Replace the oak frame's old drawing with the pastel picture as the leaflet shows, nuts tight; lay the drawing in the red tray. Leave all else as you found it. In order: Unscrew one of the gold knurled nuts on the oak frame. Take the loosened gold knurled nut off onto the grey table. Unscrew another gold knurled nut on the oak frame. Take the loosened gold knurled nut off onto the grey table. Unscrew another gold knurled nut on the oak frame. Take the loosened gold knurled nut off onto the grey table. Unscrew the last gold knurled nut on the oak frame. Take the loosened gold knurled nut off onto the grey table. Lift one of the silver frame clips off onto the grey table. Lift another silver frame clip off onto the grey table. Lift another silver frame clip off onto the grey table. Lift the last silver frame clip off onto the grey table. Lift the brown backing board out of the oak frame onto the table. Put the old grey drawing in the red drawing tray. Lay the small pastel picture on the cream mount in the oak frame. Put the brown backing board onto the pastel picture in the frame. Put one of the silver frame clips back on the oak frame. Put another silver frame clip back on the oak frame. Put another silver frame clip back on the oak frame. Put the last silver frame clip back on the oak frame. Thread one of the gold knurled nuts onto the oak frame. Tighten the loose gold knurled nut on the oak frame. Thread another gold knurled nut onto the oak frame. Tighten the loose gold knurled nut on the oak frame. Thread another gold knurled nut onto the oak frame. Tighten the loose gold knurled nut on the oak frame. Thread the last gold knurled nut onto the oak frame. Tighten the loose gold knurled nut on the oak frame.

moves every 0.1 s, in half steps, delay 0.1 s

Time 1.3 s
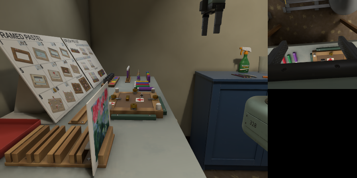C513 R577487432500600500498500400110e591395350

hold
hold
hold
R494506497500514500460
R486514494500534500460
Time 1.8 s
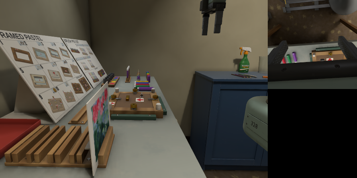C513 R577487432500600500498500400110e591395349

R472526490500562500460
R462536484500586500460
R457540482500598500465
R454542481500604500500
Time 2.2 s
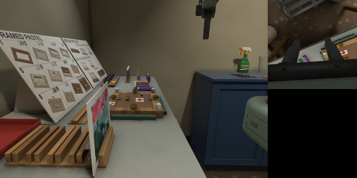C513 R571492429500600500455500411038e590395350

R451542480500608500500
R453542479500608500500
R456544480500608500500
R452544482501608502500
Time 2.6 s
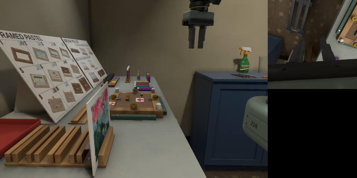C513 R561502425501600500404500472033e588396353

R452542482501608502500e487506523
R453542479500608500500e485508524
R456544480500608500500
R451542480500606500500
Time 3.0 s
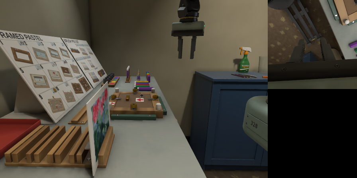C513 R550512421500600500415500552033e584397358

R451542480501608502500
R454544481501608502500
R454542481500608500500
R453542479500608500500e457514518
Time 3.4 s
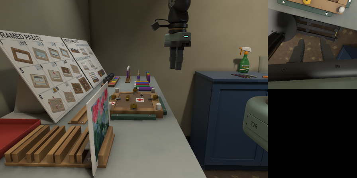C513 R540521417500600500480500598033e576400363

R453542479500606500500e456516514
R457542482500602500500e451518510
R463532485500582500500e450514499
R477522490500558500500e439512478
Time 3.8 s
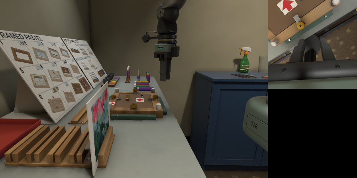C513 R529531412500600499558500582033e566404366

R480518492502546499500e428514461
R479518491502544499500e421518453
R482516491500542500500e424522454
R484514495500536500500e432526457
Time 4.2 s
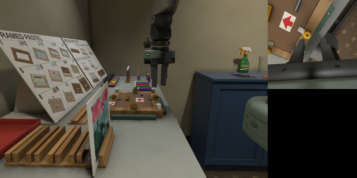C513 R524536410500600500586500552033e550407359

R488510499503522501500e455520470
R495504498503508501500
R502500499500502500500
hold
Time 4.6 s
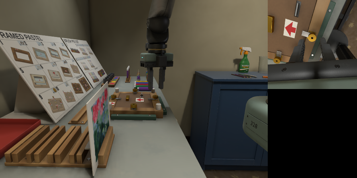C513 R522538409500600500593500535033e540411353

hold
R500506500
R500518500e485512501
R499530498e472520503
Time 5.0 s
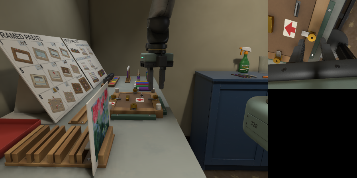C513 R522538409500600500594500535033e540411353

R499538498e467526506
R500532500e471524504
R500520500e480516501
R500510500e489508501
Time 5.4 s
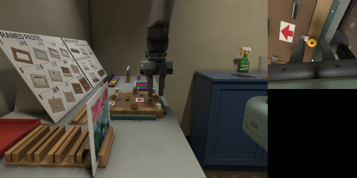C513 R522545409500600500594500535033e534416354

hold
hold
R500500500500500500467
hold
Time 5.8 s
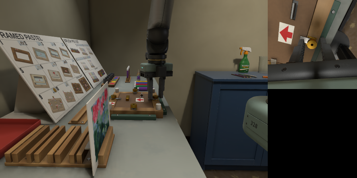C513 R522547409500600500594500535033e532417354

hold
hold
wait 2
R500500500500452500500
R500500500500404500500
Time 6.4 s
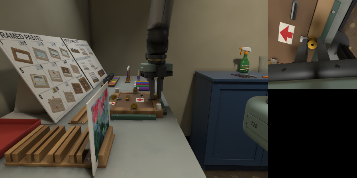C513 R522547409500600500593500535018e532417354

R500500500500388500500
R500500500500388500500
R500500500500388500500
R500500500500388500500
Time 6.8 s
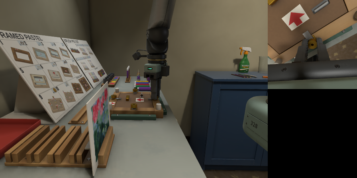C513 R522547409500600500540500592018e538414359

R500500500500388500500
R500500500500388500500e535492532
R500500500500390500500
R500500500500390500500
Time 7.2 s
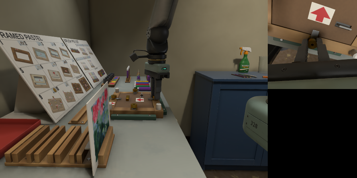C513 R522547409500600500456500590018e546412365

R500500500499388498500
R500500500499388498500
R500500500498388501500
R500500500498388501500
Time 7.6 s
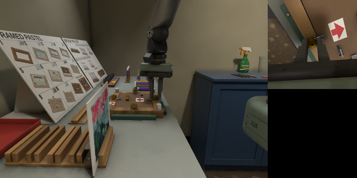C513 R522547409500600500403500525018e552411371

R500500500500390500500
R500500500500390500500e531502529
R500500500500388500500
R500500500500388500500
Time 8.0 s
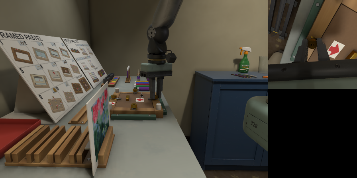C513 R522547409500600500418500443018e558411377

R500500500500388500500
R498500501500388500500
R500500500500390500500
R500500500500390500500
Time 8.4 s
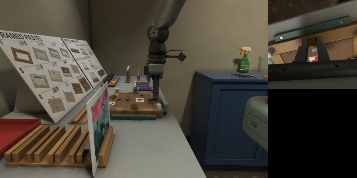C513 R522546409500600500491500400018e564412383

R500500500500388500500e535514532
R500500500500388500500
R500500500500388500500
R500500500500388500500
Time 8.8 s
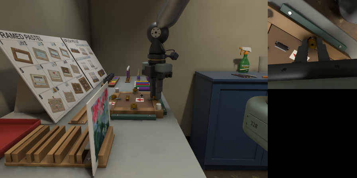C513 R522546409500600500570500429018e572415389

R500500500500390500500
R500500500500390500500
R500500500500388500500e538526534
R500500500500392500500
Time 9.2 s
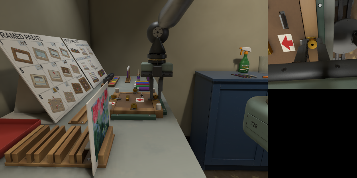C513 R522546409500600500600500507018e579419395

R500500500499414498500
R500500500499442498512
R500500500500470500500
hold
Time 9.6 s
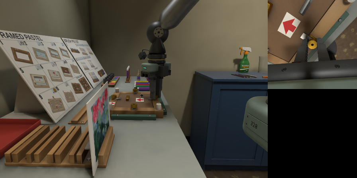C513 R522546409500600500575500566021e585423401

hold
R500500500498510501500
R500500500498550501500
R500500500500594500500
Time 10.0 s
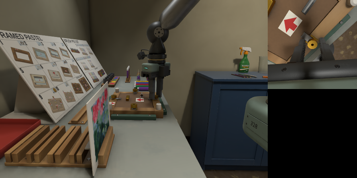C513 R522546409500600500574500567030e585423401

R499500498500612500500
R500500500500614500500e467478472
R500500500499614498500
R500500500499614498500
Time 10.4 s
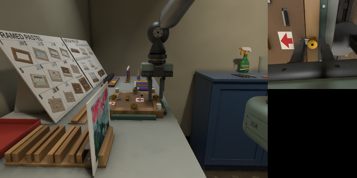C513 R522546409500600500600500495030e578418395

R500498500502614499500
R500498500502614499500
R500500500500616500500
R500500500500616500500e474492475
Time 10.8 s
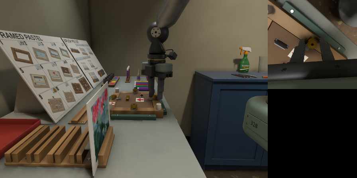C513 R522546409500600500559500419030e570414387

R500500500500614500500
R500500500500614500500
R499500498500614500500
R500500500500614500500
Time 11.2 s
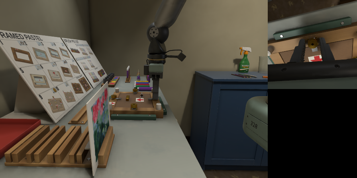C513 R522546409500600500474500403030e564412382

R500500500500614500500
R500500500500614500500
R500500500500614500500
R500500500500614500500
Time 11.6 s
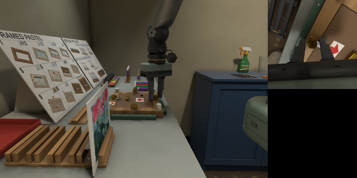C513 R522546409500600500409500459030e557411375

R500500500500614500500e475500479
R500500500500614500500
R500500500500614500500
R499500498500614500500
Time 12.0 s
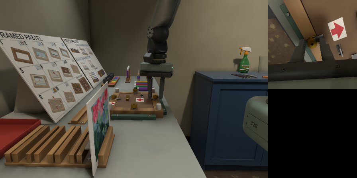C513 R522546409500600500411500545030e551411370

R500500500500614500500
R500500500500614500500
R500500500500614500500e472508476
R502500499500614500500
